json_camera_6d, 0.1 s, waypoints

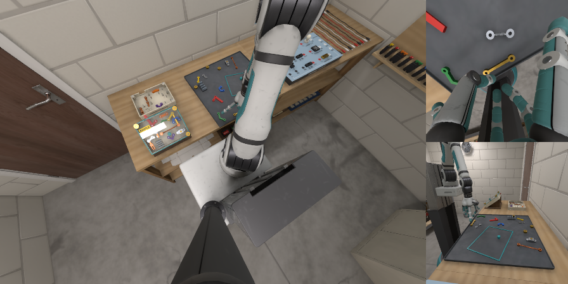R 173 -202 885, -1 36 93, 56 77 -30, 19, tips 0 -17 147, 112 -36 130, 10 14 147, -11 15 146, -113 -37 129. Base. Camera 825, 0 -36 -93
{"arm": {"position": [0.173, -0.202, 0.885], "rotation": [0.827, -0.521, 0.212, 0.562, 0.772, -0.296], "gripper": 0.019, "thumb": [0.000, -0.017, 0.147], "index": [0.112, -0.036, 0.130], "middle": [0.010, 0.014, 0.147], "ring": [-0.011, 0.015, 0.146], "little": [-0.113, -0.037, 0.129]}, "base": [0.000, 0.000, 0.000]}

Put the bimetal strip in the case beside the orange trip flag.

{"arm": {"position": [0.190, -0.195, 0.893], "rotation": [0.864, -0.468, 0.184, 0.503, 0.805, -0.314], "gripper": 0.019, "thumb": [0.000, -0.018, 0.147], "index": [0.113, -0.037, 0.128], "middle": [0.010, 0.014, 0.147], "ring": [-0.011, 0.015, 0.146], "little": [-0.113, -0.036, 0.130]}, "base": [0.000, 0.000, 0.000]}
